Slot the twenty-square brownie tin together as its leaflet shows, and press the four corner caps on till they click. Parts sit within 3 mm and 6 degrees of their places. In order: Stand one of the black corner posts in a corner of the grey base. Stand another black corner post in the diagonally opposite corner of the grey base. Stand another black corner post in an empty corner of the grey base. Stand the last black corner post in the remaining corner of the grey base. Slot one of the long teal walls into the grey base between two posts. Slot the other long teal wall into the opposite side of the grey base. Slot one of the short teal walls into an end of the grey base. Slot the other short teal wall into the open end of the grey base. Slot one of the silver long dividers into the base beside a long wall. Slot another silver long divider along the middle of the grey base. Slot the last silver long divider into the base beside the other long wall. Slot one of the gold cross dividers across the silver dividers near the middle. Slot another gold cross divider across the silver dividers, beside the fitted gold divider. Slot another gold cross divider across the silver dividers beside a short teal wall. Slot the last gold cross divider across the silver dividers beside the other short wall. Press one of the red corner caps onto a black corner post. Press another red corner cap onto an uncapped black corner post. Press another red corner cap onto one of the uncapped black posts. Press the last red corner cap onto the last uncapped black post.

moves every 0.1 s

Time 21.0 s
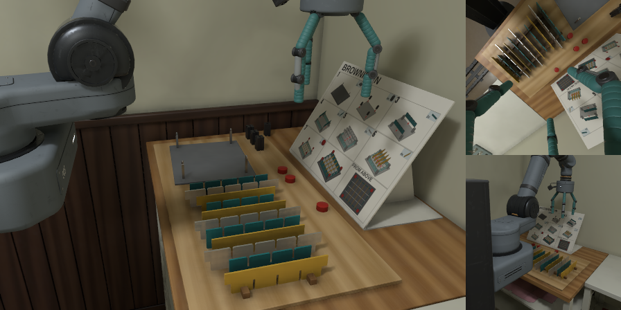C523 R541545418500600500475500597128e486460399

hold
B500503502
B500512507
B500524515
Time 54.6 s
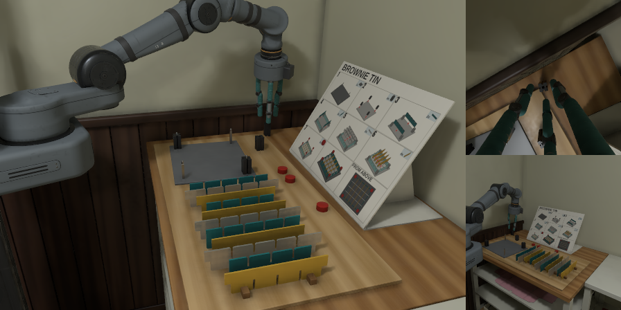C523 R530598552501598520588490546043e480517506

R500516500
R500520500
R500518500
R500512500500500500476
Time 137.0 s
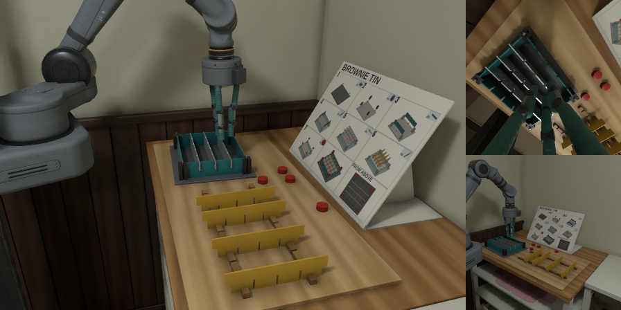C523 R495592494501600500597499526024e445485487

R512498452500483501500
R513500448500481501500
R513500447499480500500
R513500447499480500500
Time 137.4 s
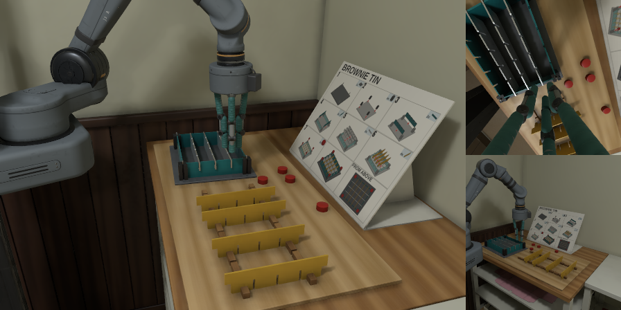C523 R501591469501600500584499555024e451484476

R513500448500480500500
R513500447500479500500
R513500447499479500500
R513500447499480500500
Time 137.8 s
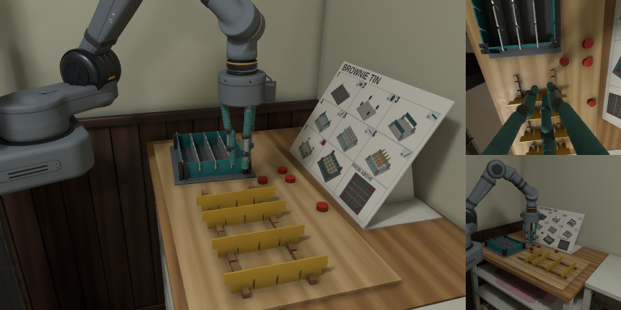C523 R507591446500600500563499578024e458485463

R513500447499480500500
R513500447500480500500
R514500447500480500500
R513500447499480500500
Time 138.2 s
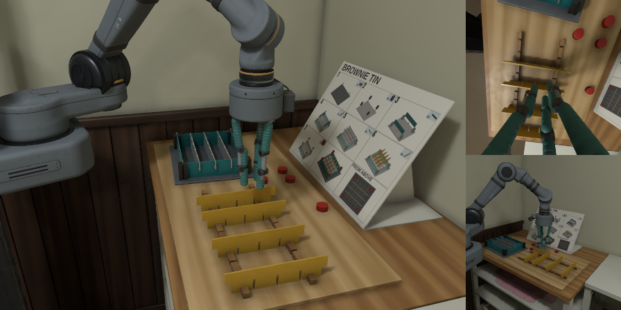C523 R512591423500600500537500593024e466488449

R513500447499480500500e516512467
R513500448500480500500
R513500447500480499500
R513500447500480499500
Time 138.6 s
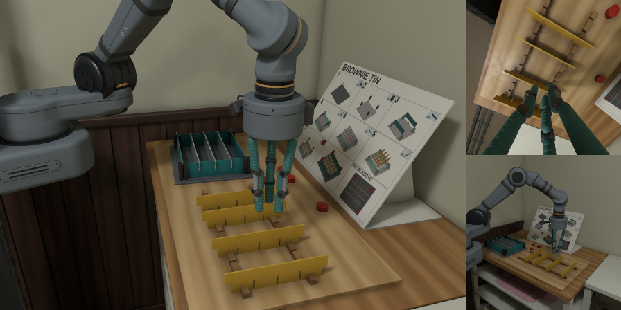C523 R518591400500600500507500600024e473493433

R513500447500480500500
R513501449499480500500
R511506455499483499500
R509510465500487499500
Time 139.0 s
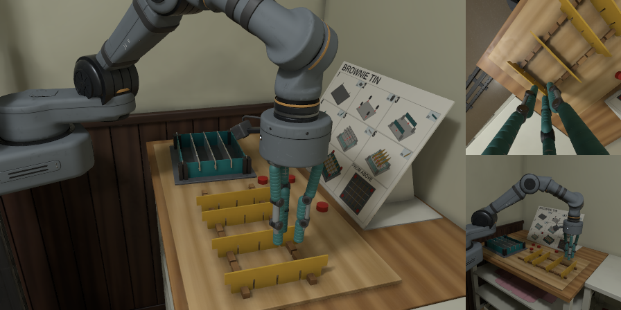C523 R523593379499600500480500598024e479500416

R505513480500492499500
R503514493
R501509500
hold
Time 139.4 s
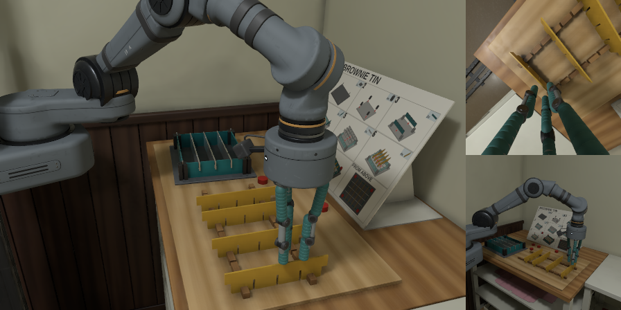C523 R524597376499600500475500597024e482504411

hold
hold
hold
hold
hold
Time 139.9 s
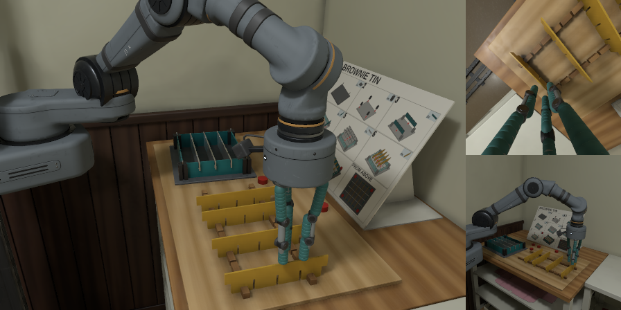C523 R524597376500600500475500597024e481503411

R500505500
R500511501
R501513501
R501512500500499500475
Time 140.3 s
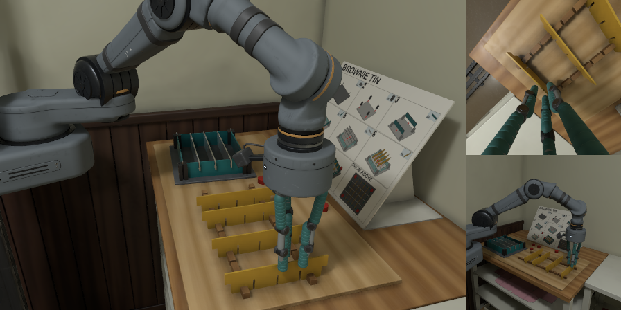C523 R524601376499600500475500597024e482505411

R500508500
R500503500
R500500500
hold
